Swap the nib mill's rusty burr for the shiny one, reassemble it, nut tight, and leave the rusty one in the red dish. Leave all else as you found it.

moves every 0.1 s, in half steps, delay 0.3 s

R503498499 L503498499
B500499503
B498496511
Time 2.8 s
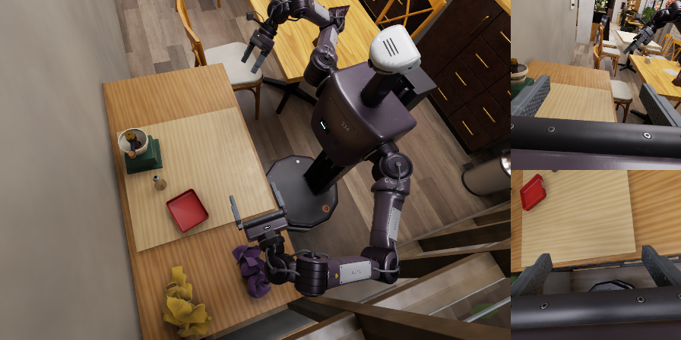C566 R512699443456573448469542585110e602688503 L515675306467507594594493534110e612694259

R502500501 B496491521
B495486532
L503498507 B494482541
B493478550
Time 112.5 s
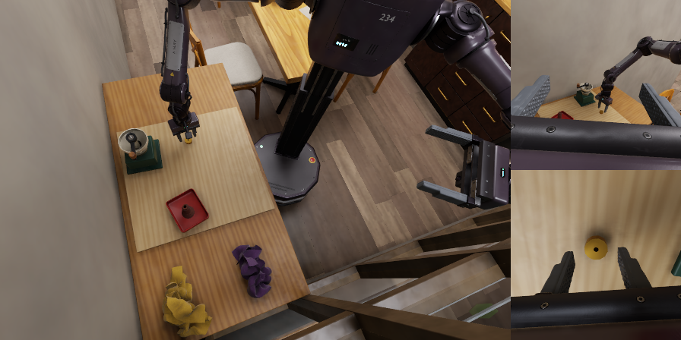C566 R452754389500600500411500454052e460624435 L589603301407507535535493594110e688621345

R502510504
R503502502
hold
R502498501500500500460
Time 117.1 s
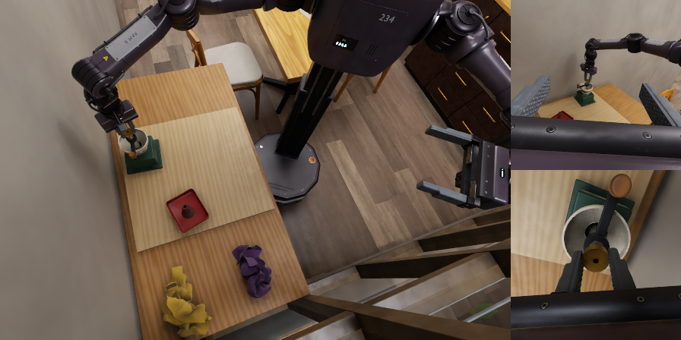C566 R407714367500600500423500436030e462620412 L588603301407507535535493594110e688621346

R504508505e504498488
hold
R504500505
hold
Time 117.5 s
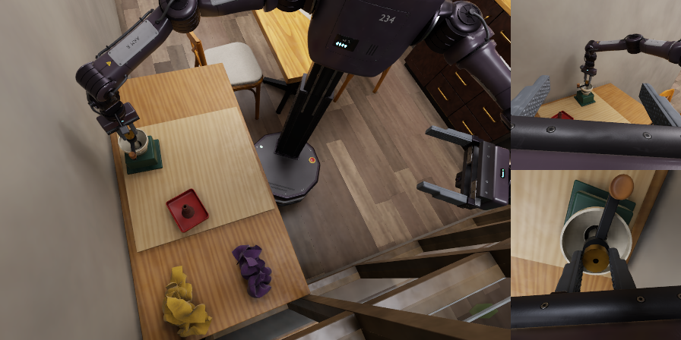C566 R408717367500600500423500436030e463621411 L589603301407507535535493594110e688621346

hold
hold
R504500505500546500500
R503500507500592500500
R503500507502608501500
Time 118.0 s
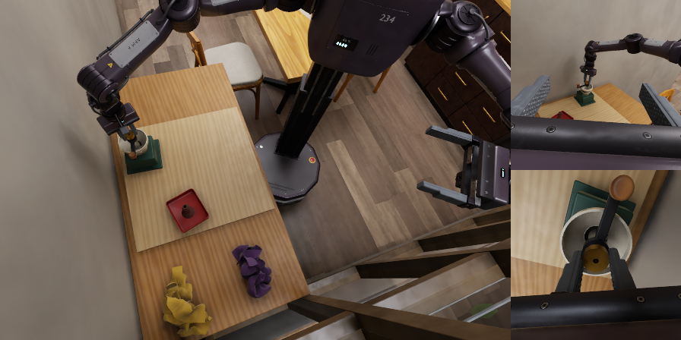C566 R408718367500600500423500436030e463620410 L589603301407507535535493594110e688621346

R503500507500608500500
R503500507500610500500
R503500507500610500500
R501500506500608500500
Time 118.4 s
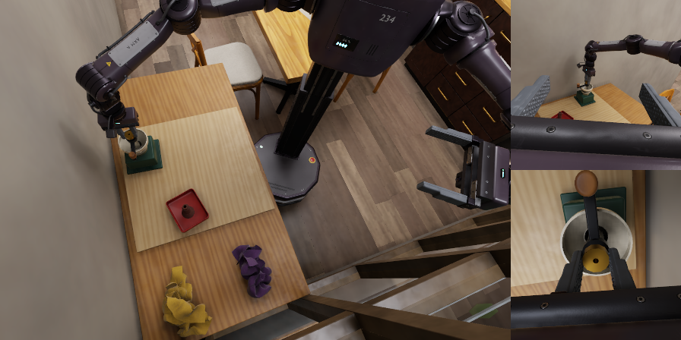C566 R408718367500600500401500485030e463622410 L589603301407507535535493594110e688621346

R501500506501610498500
R501500506500610500500
R501500506500608500500
R501500506500608500500
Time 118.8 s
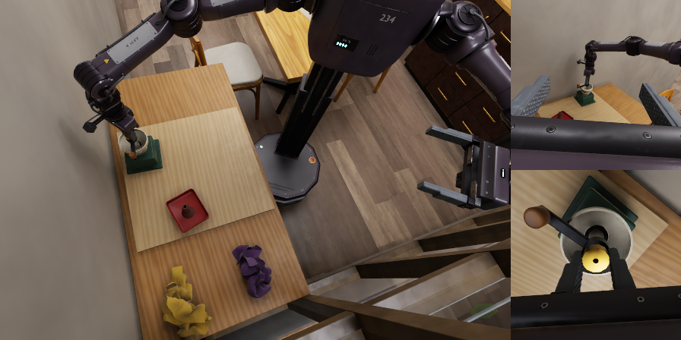C566 R408718367500600500422500562030e464624410 L589603301407507535535493594110e688621346

R503500507500610500500
R503500507500610500500
R503500507500610500500
R503500507500608500500
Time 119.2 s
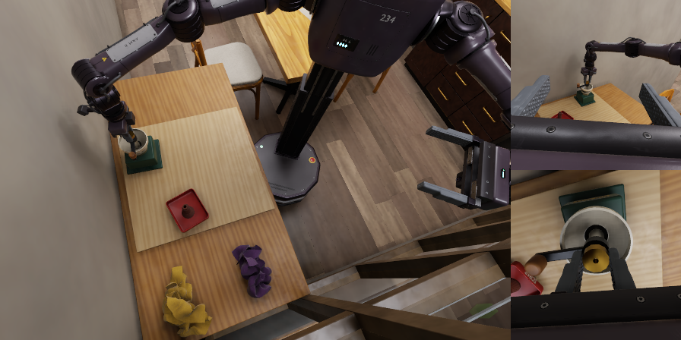C566 R408718367500600500492500600030e464626409 L589603301407507535535493594110e688621346

R503500507500608500500
R503500507500610500500
R503500507500610500500
R503500507500608500500
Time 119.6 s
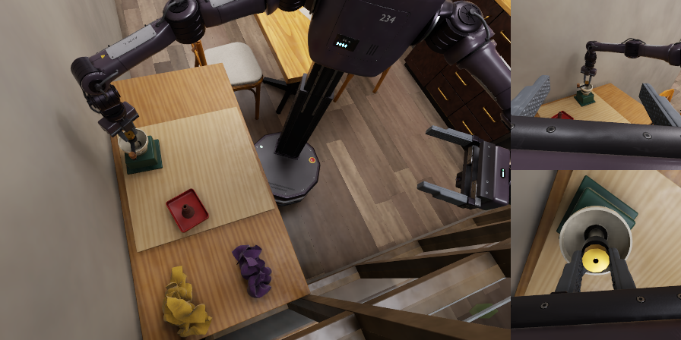C566 R408718367500600500568500574030e465628409 L589603301407507535535493594110e688621346

R503500507500608500500
R503500507500610500500
R503500507500610500500
R503500507500608500500
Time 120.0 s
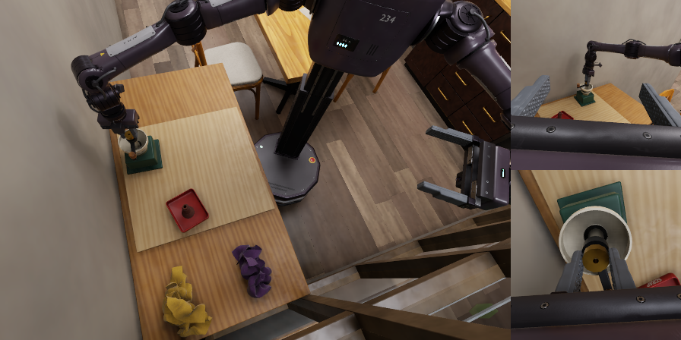C566 R408718367500600500600500500030e465629409 L589603301407507535535493594110e688621346

R503500507500610500500
R503500507500610500500
R503500507500608500500
R503500507500608500500
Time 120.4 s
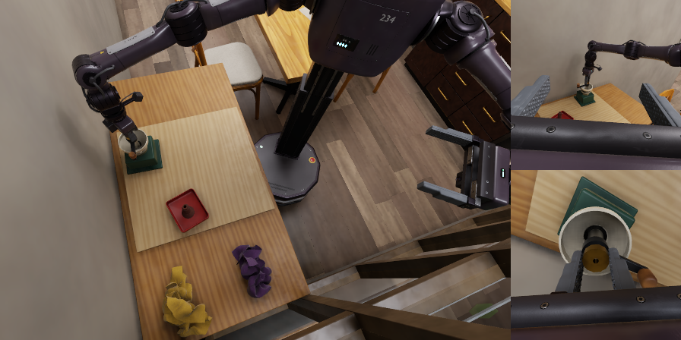C566 R408718367500600500568500427030e465630409 L589603301407507535535493594110e688621346

R503502507500602500511
R503500507500564500500
hold
R503500507500504500500
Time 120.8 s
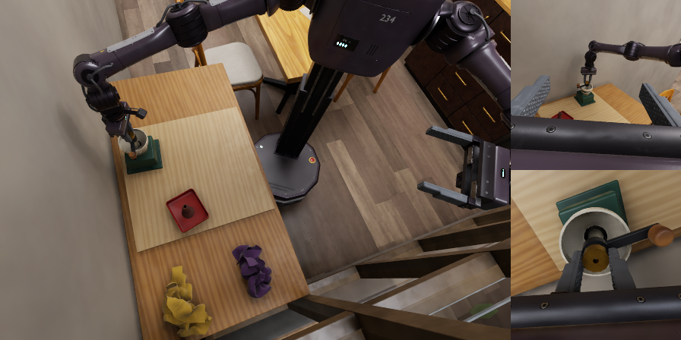C566 R408718367500600500493500400030e466631409 L589603301407507535535493594110e688621346

hold
hold
hold
hold
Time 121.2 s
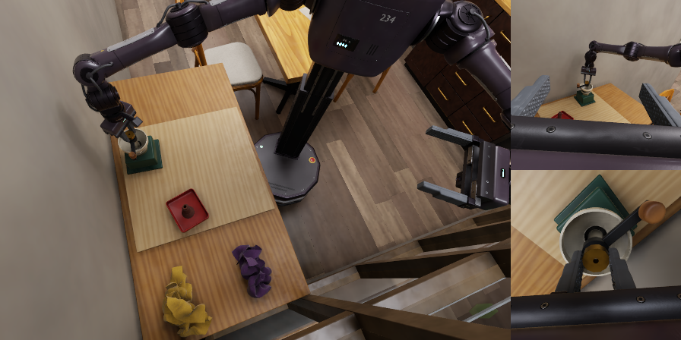C566 R408718367500600500465500406030e466631409 L589603301407507535535493594110e688621346

hold
hold
hold
R509496501
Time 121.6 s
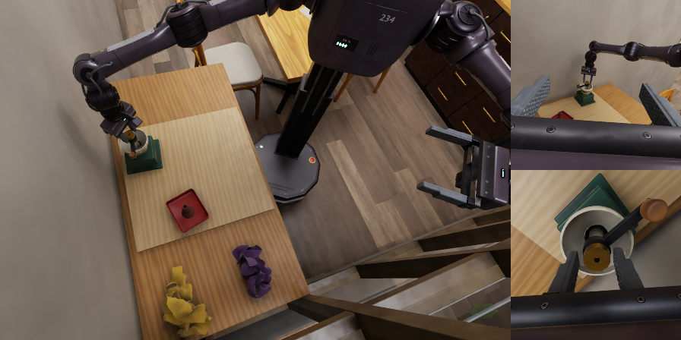C566 R407718368500600501465501406041e466631409 L588603301407507535535493594110e688621346

hold
hold
hold
hold
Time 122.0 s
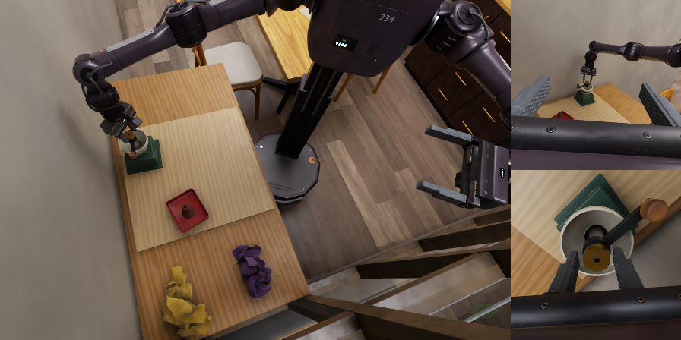C566 R407718367500600500465500406041e466631409 L588603301407507535535493594110e688621346

hold
hold
hold
R507496505
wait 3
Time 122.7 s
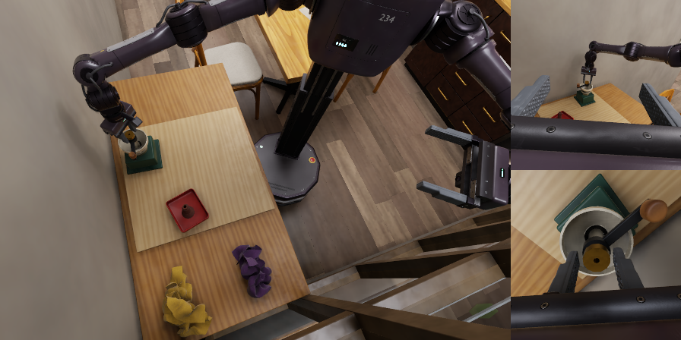C566 R407718367500600500465500406041e466632409 L588603301407507535535493594110e688621346

R506496502499454502500
R506496502499408502500
R505496503500394500500
R505494503500394500500
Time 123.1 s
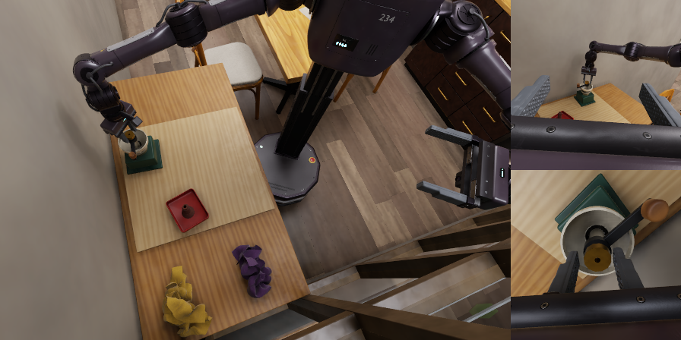C566 R407718367500600500469500405041e466632409 L588603301407507535535493594110e688621346

R506496502500392500500
R505498503500392500500
R505496503499392502500
R505496503499392502500
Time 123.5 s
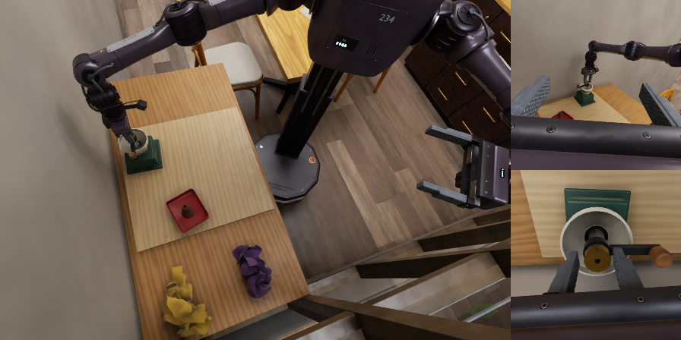C566 R407718367500600500547500412041e465631410 L588603301407507535535493594110e688621346

R505496506500394500500
R506496502500392500500
R506498502500392500500
R506498502502392501500
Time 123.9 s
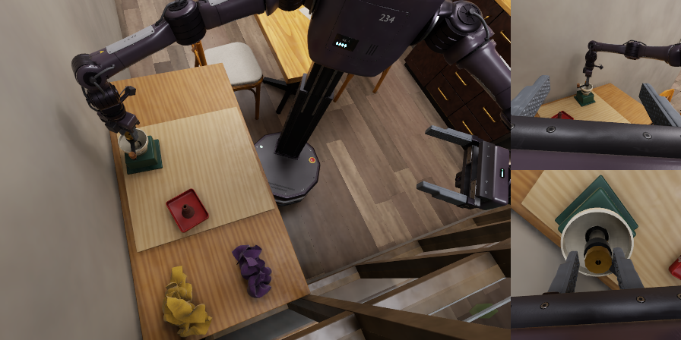C566 R407718367500600499597500475041e465630410 L588603301407507535535493594110e688621346

R506496502499392502500
R507496505499392502500
R505496506499394502500
R507498505500394500500
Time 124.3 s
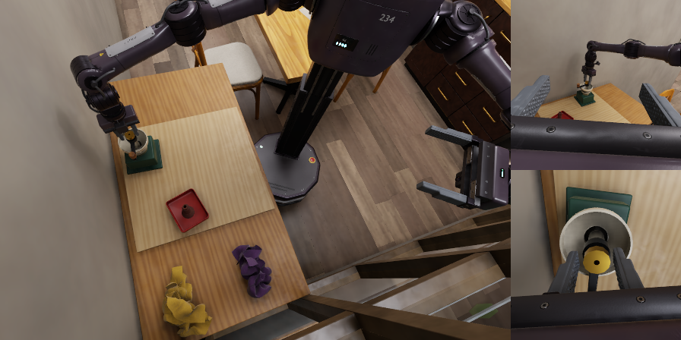C566 R407718367500600500584500554041e465629408 L588603301407507535535493594110e688621346

R505496503500392500500
R504496501499392502500e497488493
R504498501499392502500
R507498505502392501500
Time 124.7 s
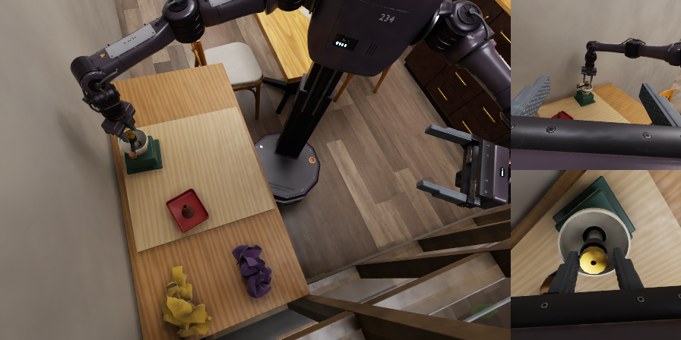C566 R407718368500600500518500598041e465628410 L588603302407507535535493594110e688621346

R507496505500392500500
R505496503500392500500
R503498502499394502500
R504496501499394502500
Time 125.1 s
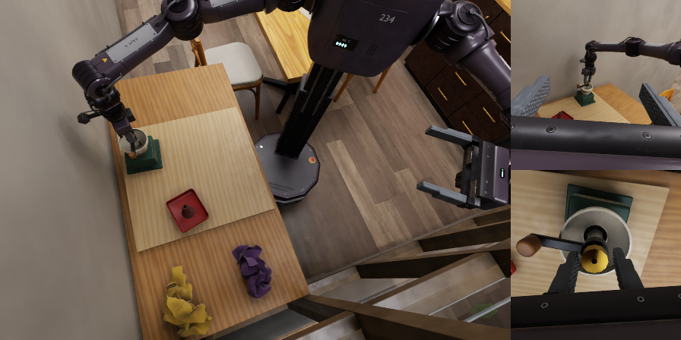C566 R408718367500600500440500580041e464625410 L588603301407507535535493594110e688621346

R505496503500392500500
R505496503500392500500
R505498503500394500500
R505498503499400502500
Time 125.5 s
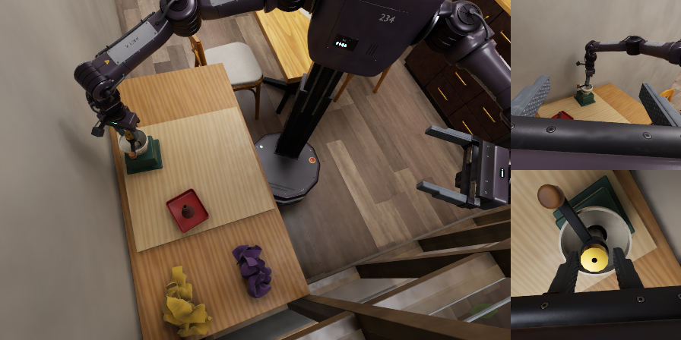C566 R407718367500600500401500510041e463623410 L588603301407507535535493594110e688621346

R506496502499438502500
R505496503500478500500
hold
R503498502500500500460
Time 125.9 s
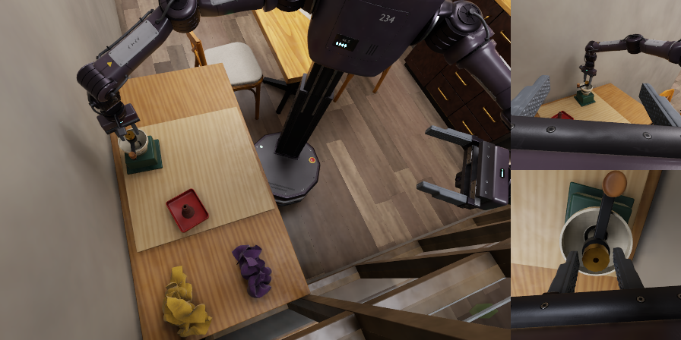C566 R408718367500600499420499440041e463621411 L588603301407507535535493594110e688621346

hold
hold
hold
hold
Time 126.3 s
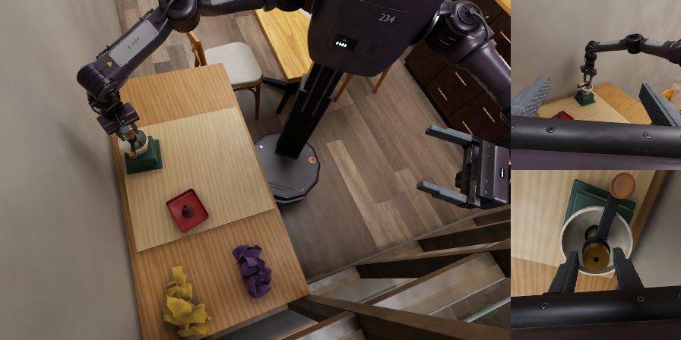C566 R407718367500600500423500436041e463621411 L588603301407507535535493594110e688621346

hold
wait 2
R505496503500546500500
R505496503500592500500
R505496503500606500500
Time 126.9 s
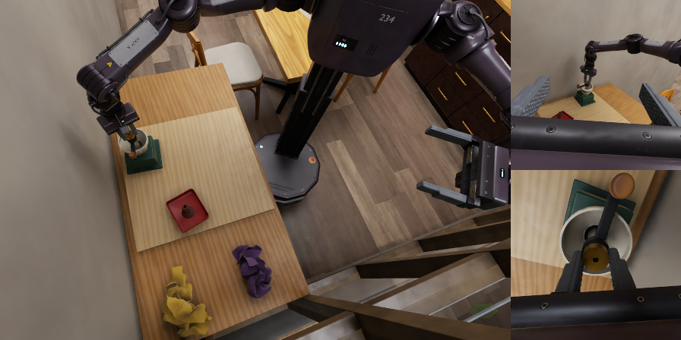C566 R407718367500600500423500436030e463621411 L588603301407507535535493594110e688621346

R505496503500608500500
R503496502500608500500
R503496502500608500500
R502496504500610500500
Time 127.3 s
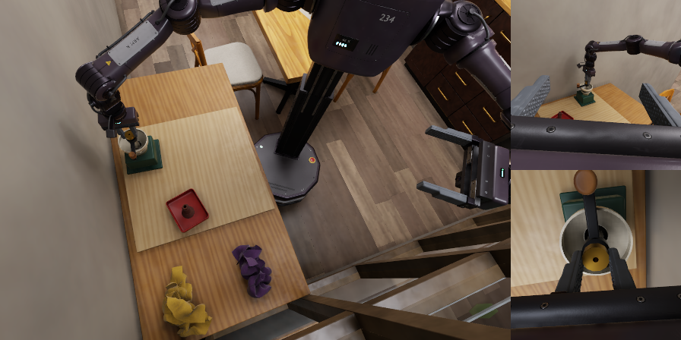C566 R408718367500600500401500485030e463622411 L588603301407507535535493594110e688621346

R501498503500608500500
R501498503500608500500
R499498504499608502500
R499498504499608502500
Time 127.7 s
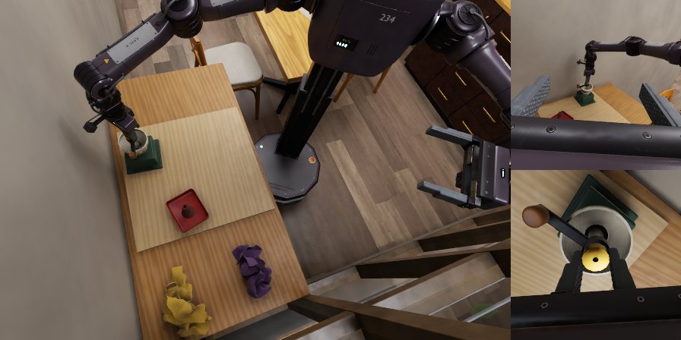C566 R408718367500600500422500563030e464625410 L589603301407507535535493594110e688621346

R499498504500608500500
R498498506500610500500
R500498507499608502500
R500498507499608502500
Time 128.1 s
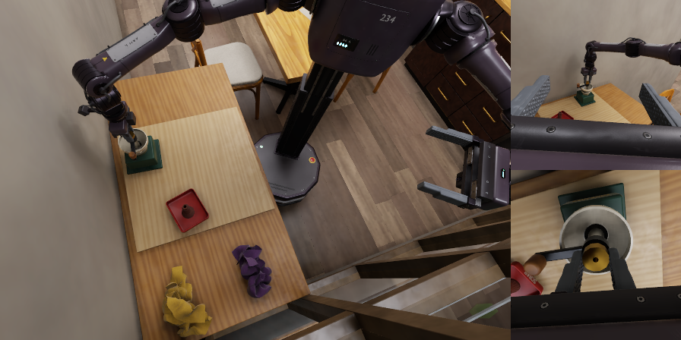C566 R408718367500600500493500600030e464627409 L589603301407507535535493594110e688621346

R500498507500608500500
R500498510500610500500
R500498510500610500500
R502498511500608500500
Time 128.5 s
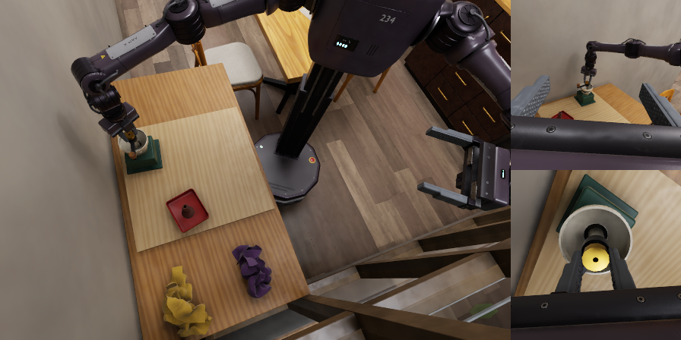C566 R408718367500600500568500573030e465628409 L589603301407507535535493594110e688621346

R503498509500608500500
R503498509501608498500
R505498511501608498500
R505498511500608500500
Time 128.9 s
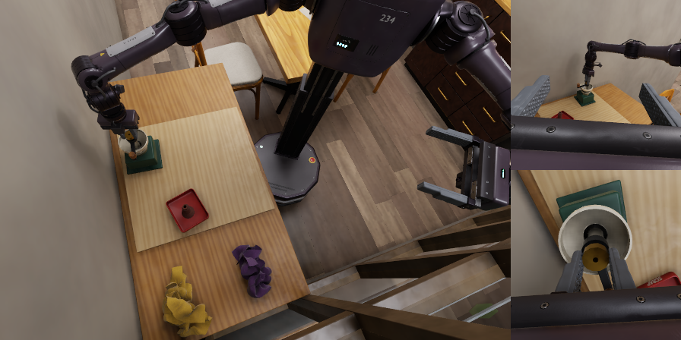C566 R408718366500600499600500499030e465630409 L589603301407507535535493594110e688621346

R505498511501608498500
R506498509501608498500
R506498509500608500500
R506498509500608500500
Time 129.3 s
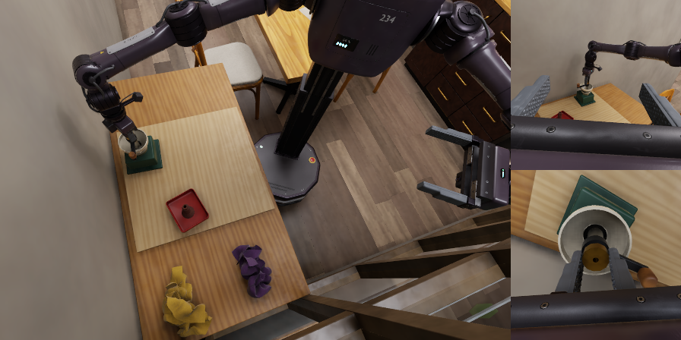C566 R407718367499600499568500426030e465631410 L589603301407507535535493594110e688621346

R507498507500602500511
R507498507500562500500
R507498507500522500500
hold
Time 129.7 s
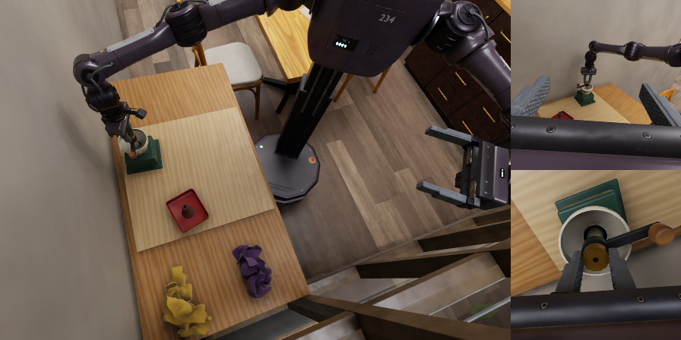C566 R407718367500600500492500400030e466632410 L588603301407507535535493594110e688621346

R506496502
hold
hold
hold
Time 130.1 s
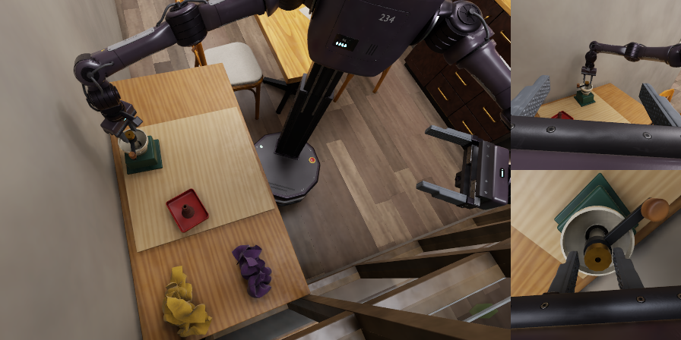C566 R407718368500600500464500407041e465632411 L588603301407507535535493594110e688621346

hold
R505496503500454500500
R505496503500408500500
R506496502500394500500
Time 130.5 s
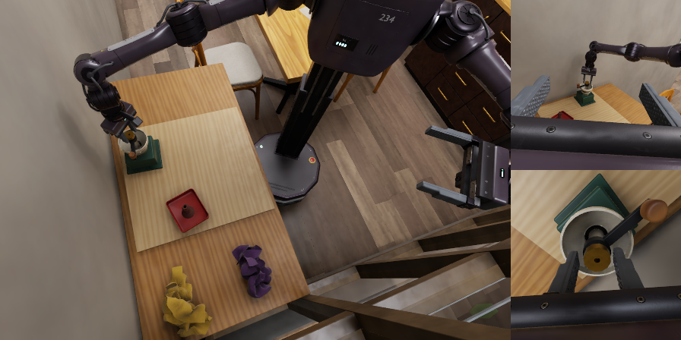C566 R407718367500600500464500407041e466632410 L588603301407507535535493594110e688621346

R505496503500392500500
R505498503500392500500
R506498502500392500500
R506496502499392502500
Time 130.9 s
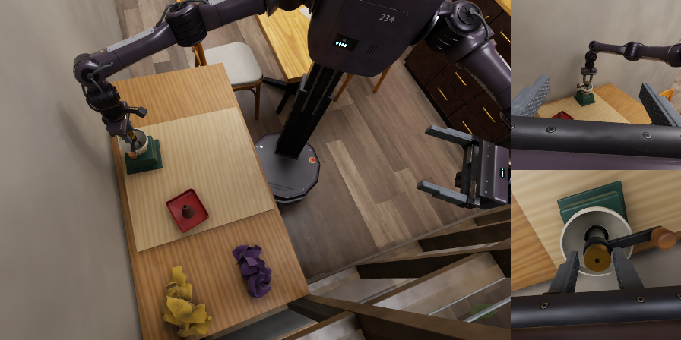C566 R407718367500600500518500402041e466631409 L588603301407507535535493594110e688621346

R507496505499392502500
R505496506500392500500
R505496503500392500500
R506496502500392500500
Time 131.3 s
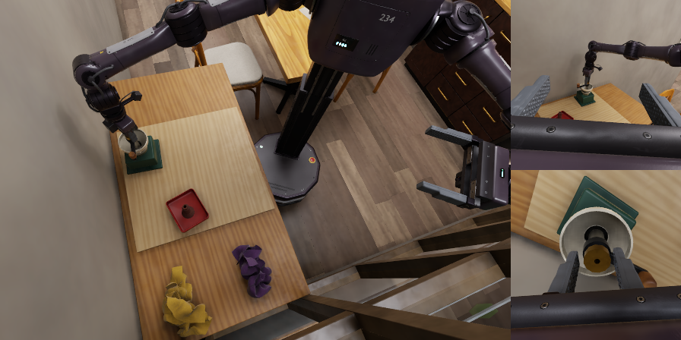C566 R407718367500600500584500447041e465630409 L588603301407507535535493594110e688621346

R507498505500392500500
R506496502499392502500
R505496503499394502500e498488499
R505498506500394500500
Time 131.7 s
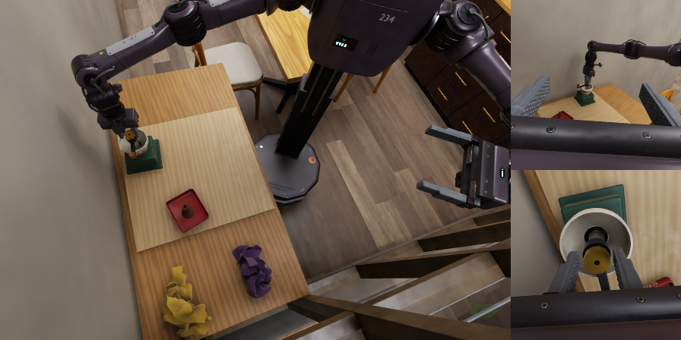C566 R407718367500600500597500526041e465629408 L588603301407507535535493594110e688621346

R505496503499392502500
R506496502499392502500
R507498505502394501500
R506498502500392500500
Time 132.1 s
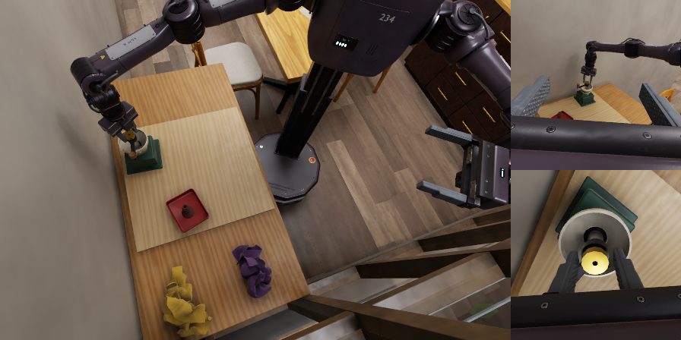C566 R407718368501600500547500588041e465627408 L588603301407507535535493594110e688621346

R505496503499392502500
R505496503499394502500
R505496503500392500500
R503496502500392500500
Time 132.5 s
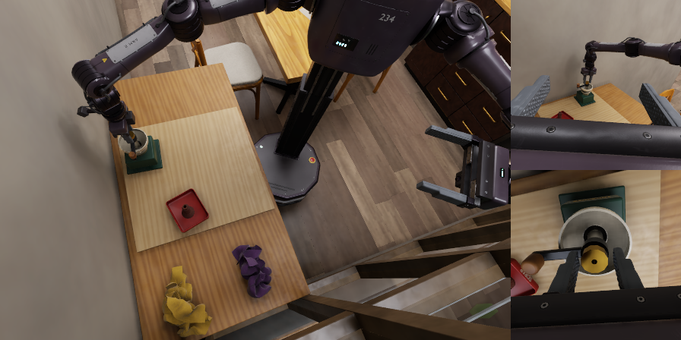C566 R408718367501600500467500594041e464626409 L588603301407507535535493594110e688621346

R503496502499392502500
R506498502499392502500
R507498505500392500500
R505496503500392500500
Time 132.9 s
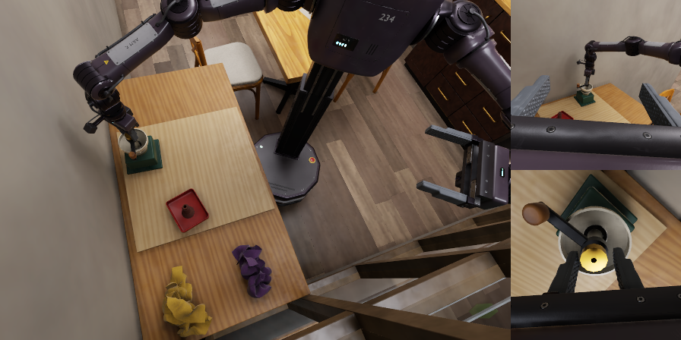C566 R407718367500600500408500540041e464624409 L588603301407507535535493594110e688621346

R505496503500400500500
R503498502500438500500
hold
hold
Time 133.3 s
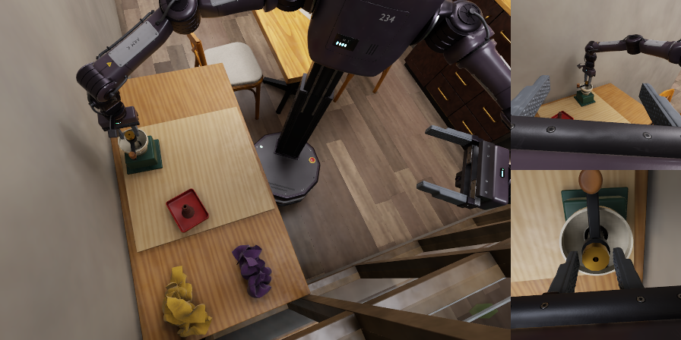C566 R408718367500600500408500460041e463621410 L588603301407507535535493594110e688621346

R505496503500500500460
hold
hold
hold
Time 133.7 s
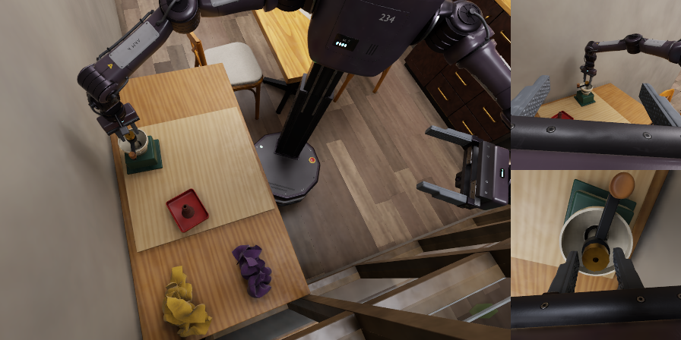C566 R407718367500600500423500436041e463621410 L588603301407507535535493594110e688621346

hold
hold
hold
hold
R506498502500546500500
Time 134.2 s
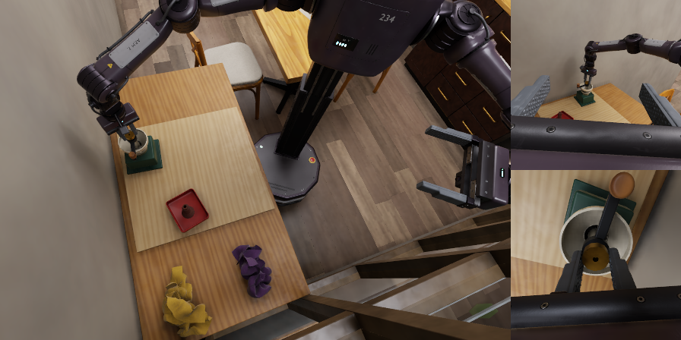C566 R407718367500600500423500436030e463621410 L588603301407507535535493594110e688621346

R506498502500592500500
R505498503500606500500
R503498502500608500500
R503498502500608500500
R503498502500608500500
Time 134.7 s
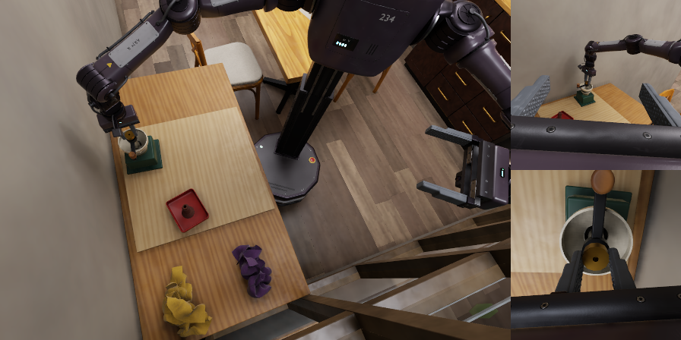C566 R407718367500600500406500466030e463622410 L588603301407507535535493594110e688621346

R502498501500608500500
R501498503500608500500
R501498503500610500500
R499498504500608500500
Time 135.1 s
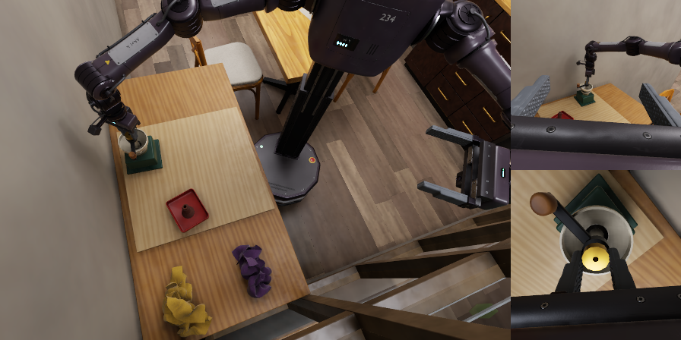C566 R408718367500600500411500546030e464624410 L589603301407507535535493594110e688621346

R499498504500608500500
R499498504500608500500
R498498506500608500500
R498498506502610501500
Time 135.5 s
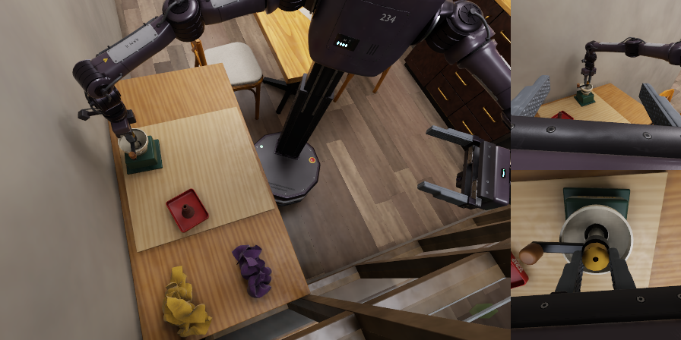C566 R408718367500600500473500596030e464626409 L589603301407507535535493594110e688621346

R500498507502608501500
R499498509502608501500
R500498510502608501500
R500498510502610501500
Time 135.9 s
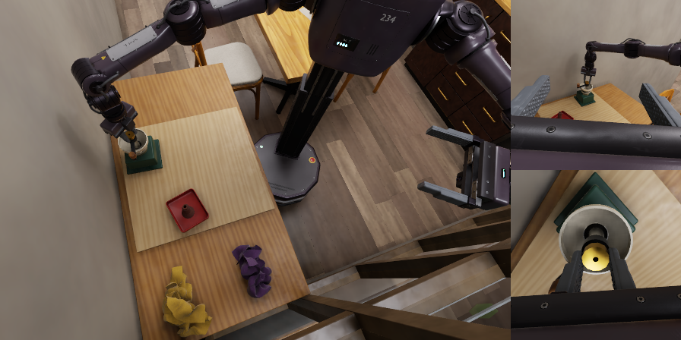C566 R408718367501600500552500585030e465628407 L589603301407507535535493594110e688621346

R502498511500610500500
R502498511500608500500
R502498511501608498500
R505498511501608498500
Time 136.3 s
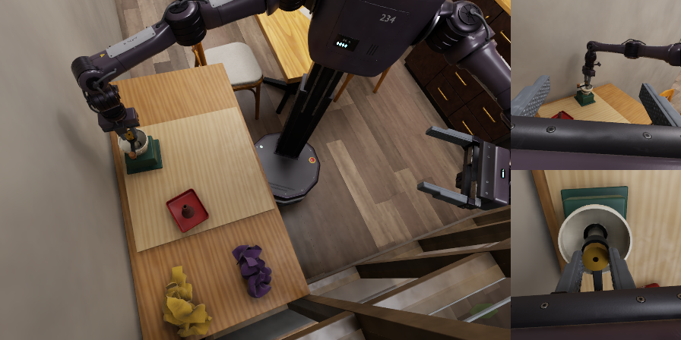C566 R408718366500600499598500520030e465629408 L589603301407507535535493594110e688621346

R505498511501608498500
R505498511501608498500
R508498510501608498500
R508500510501608498500
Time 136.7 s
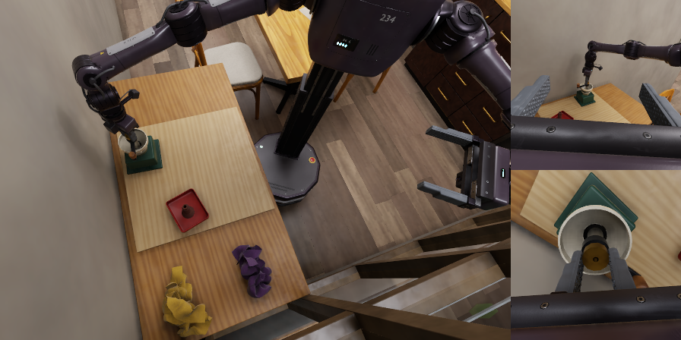C566 R407718366500600499581500442030e465630409 L589603301407507535535493594110e688621346

R507500507501610498500
R507500507500602500511
R507498507500562500500
R507498507501520498500
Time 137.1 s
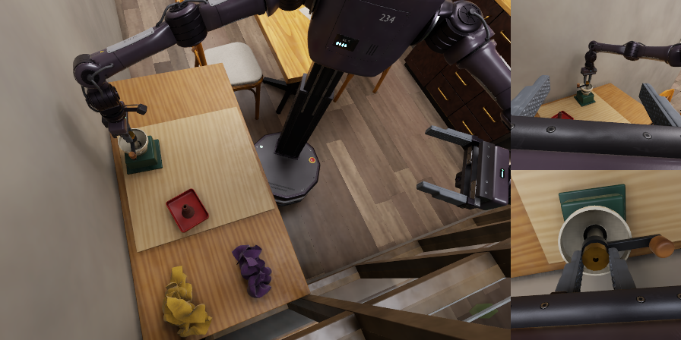C566 R407718367500600500513500401030e466631409 L588603301407507535535493594110e688621346

hold
hold
R508496503499500502500
hold
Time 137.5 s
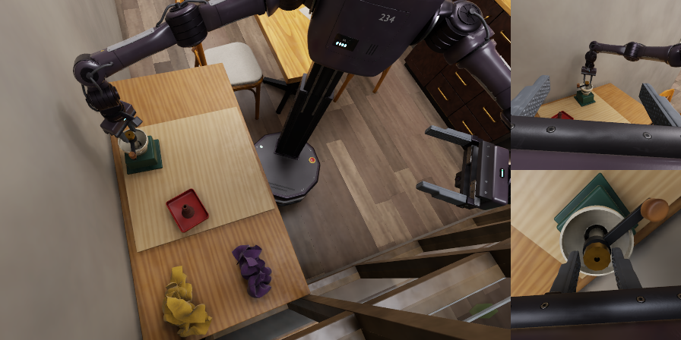C566 R407719368500600500465500406041e466632409 L588603301407507535535493594110e688621346

R505498503
hold
hold
R506496502500454500500
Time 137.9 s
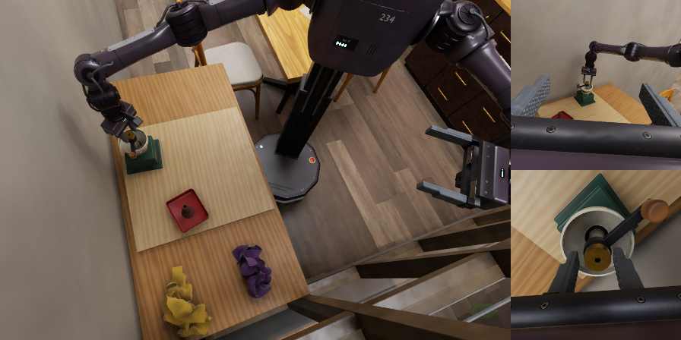C566 R407718368500600500465500406041e466632410 L588603301407507535535493594110e688621346

R506496502500408500500
R506496502500394500500
R506496502500392500500
R505496503499392502500
